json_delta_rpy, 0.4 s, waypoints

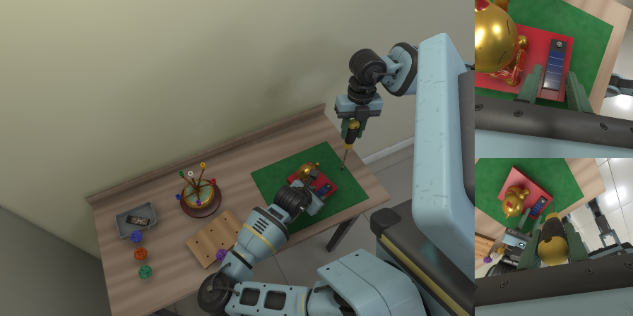R 467 -19 1038, -24 10 -97, -37 -93 0, 33. L 411 91 827, 19 -65 -73, -97 -26 -2, 36. Base. Camera 86 445 1769, 51 -15 -84, -38 -92 -7

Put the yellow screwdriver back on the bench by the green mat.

{"right": {"position": {"x": 11.0, "y": -11.9, "z": 3.1}, "rotation": {"roll": 2.8, "pitch": 6.3, "yaw": -15.5}, "grip": 0.14}, "left": {"position": {"x": -10.7, "y": -12.2, "z": 69.6}, "rotation": {"roll": -0.5, "pitch": -0.1, "yaw": -3.3}, "grip": 0.54}}
